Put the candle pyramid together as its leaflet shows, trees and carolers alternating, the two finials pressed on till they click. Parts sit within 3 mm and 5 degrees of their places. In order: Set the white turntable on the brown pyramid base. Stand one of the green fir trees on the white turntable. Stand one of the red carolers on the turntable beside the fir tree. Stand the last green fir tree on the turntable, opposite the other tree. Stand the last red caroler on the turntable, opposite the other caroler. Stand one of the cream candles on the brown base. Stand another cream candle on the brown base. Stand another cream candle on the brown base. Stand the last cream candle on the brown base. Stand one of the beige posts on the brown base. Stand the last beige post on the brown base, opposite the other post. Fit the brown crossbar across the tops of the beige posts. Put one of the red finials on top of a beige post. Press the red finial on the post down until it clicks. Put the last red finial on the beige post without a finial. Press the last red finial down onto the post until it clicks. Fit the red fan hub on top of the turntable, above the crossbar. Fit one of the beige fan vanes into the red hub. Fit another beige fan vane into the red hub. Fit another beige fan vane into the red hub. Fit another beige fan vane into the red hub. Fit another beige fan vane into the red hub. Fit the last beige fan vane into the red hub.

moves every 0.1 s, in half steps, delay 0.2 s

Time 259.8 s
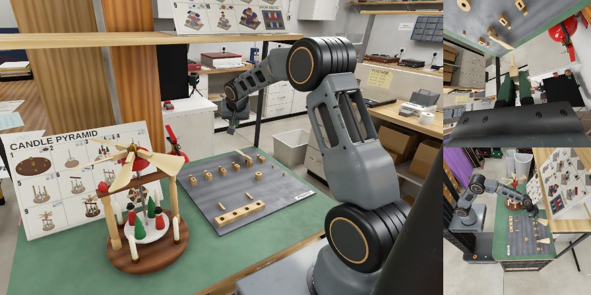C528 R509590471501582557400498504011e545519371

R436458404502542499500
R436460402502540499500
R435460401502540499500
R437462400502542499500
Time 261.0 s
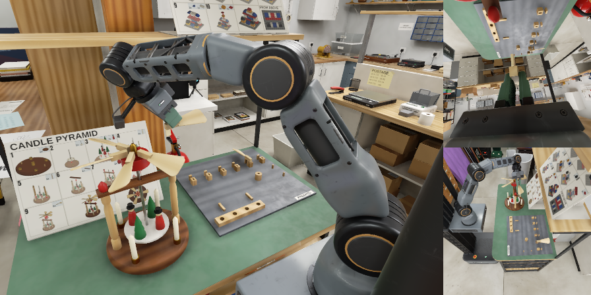C528 R464563402547579538442495582011e519525352

R470506464
R486522486
R496528495
R499526498
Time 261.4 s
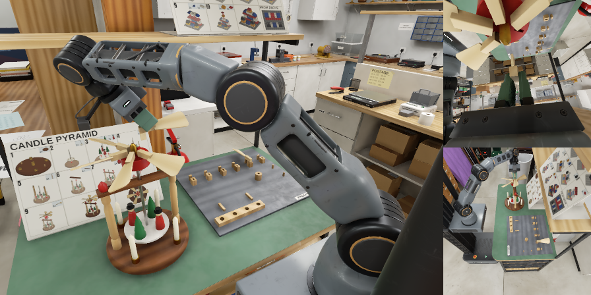C528 R457563394549580535446496584011e512530351

R500516500
hold
R501500502
hold
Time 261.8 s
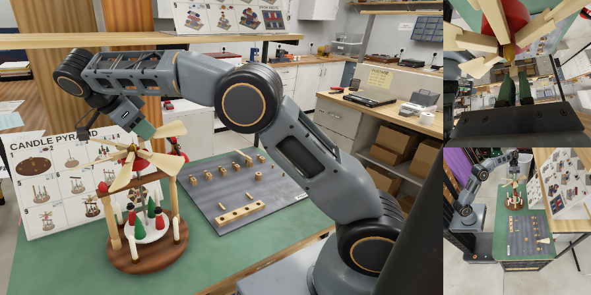C528 R456567394549580535446496584011e512530351

hold
hold
R502502499501500502500
R501506497501500504500
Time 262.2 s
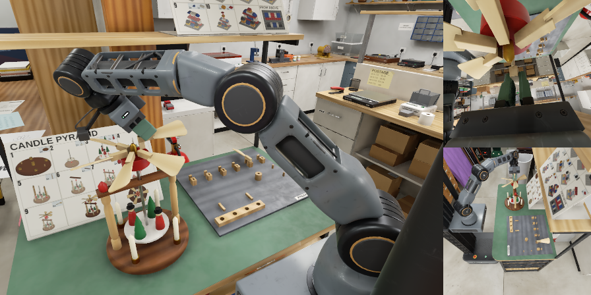C528 R456567394549580535446496584011e512530351

R501510497502498506500
R502510499
R500510500
R500512500
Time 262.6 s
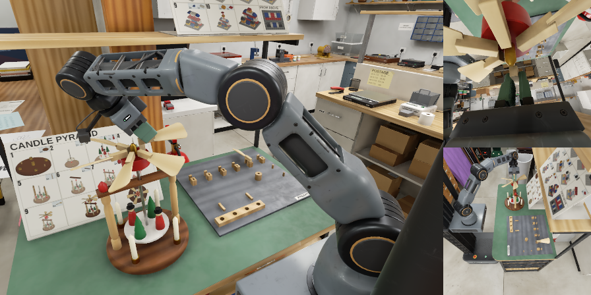C528 R457569393546581537445493584011e514528350

R500512500
R501510502
R501510502
R501512502
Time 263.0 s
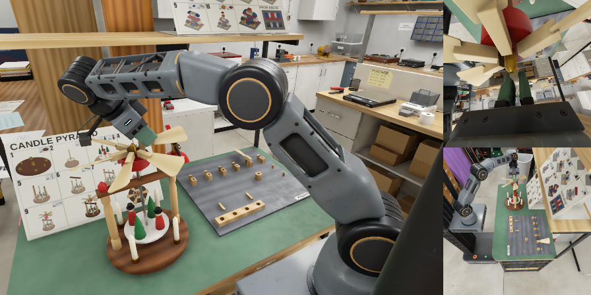C528 R457572394546581537445494584011e514529350

R500512500
R500510500
R498508501
R500506500
